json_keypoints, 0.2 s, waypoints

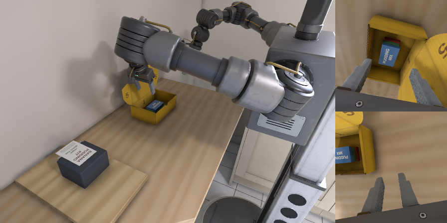R 535 -210 1069, 22 23 -95, 14 -97 -21, 26. L 597 84 1072, 0 -35 -94, 100 2 -1, 68. Base. Camera 100 785 1517, 40 -73 -55, -87 -49 3
{"right": {"points": [508.3, -237.8, 1183.0, 531.9, -187.5, 1074.2, 538.3, -232.0, 1064.8]}, "left": {"points": [597.0, 125.8, 1184.4, 641.1, 84.7, 1071.6, 552.6, 82.8, 1072.5]}, "base": [0.0, 0.0, 0.000]}

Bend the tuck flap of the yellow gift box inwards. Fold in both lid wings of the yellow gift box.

{"right": {"points": [551.7, -220.7, 1218.4, 561.7, -175.0, 1105.5, 579.8, -216.8, 1099.5]}, "left": {"points": [603.5, 198.4, 1196.5, 646.3, 130.0, 1097.3, 557.9, 128.5, 1099.6]}, "base": [-0.1, 0.0, 0.000]}
